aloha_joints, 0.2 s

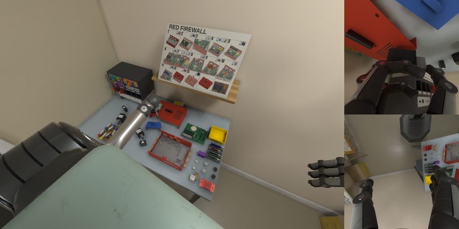R joints 152 53 -126 131 -81 37 70, 384 -271 1329, 0 0 -100, 0 100 0, 126, tips 0 -75 145, 23 74 147, 0 74 147, -23 74 147. L joints 3 26 6 97 -6 -77 -33, 565 505 983, 38 42 -83, -78 62 -5, 83, tips 0 63 142, 23 22 97, 0 -38 148, -23 22 98. Torso joints 931. Base. Camera 118 43 1654, 53 36 -76, 56 -83 0
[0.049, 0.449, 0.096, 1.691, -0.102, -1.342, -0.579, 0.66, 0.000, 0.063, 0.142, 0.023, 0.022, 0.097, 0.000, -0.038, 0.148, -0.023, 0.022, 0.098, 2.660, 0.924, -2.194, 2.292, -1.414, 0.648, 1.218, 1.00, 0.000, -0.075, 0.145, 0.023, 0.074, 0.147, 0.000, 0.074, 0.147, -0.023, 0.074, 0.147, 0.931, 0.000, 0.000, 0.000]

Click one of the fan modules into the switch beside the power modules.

[0.040, 0.460, 0.174, 1.640, -0.085, -1.356, -0.558, 0.54, 0.000, 0.054, 0.143, 0.023, 0.022, 0.097, 0.000, -0.021, 0.145, -0.023, 0.022, 0.097, 2.660, 0.924, -2.194, 2.292, -1.414, 0.647, 1.218, 1.00, 0.000, -0.075, 0.145, 0.023, 0.074, 0.147, 0.000, 0.074, 0.147, -0.023, 0.074, 0.147, 0.931, 0.000, 0.000, 0.000]
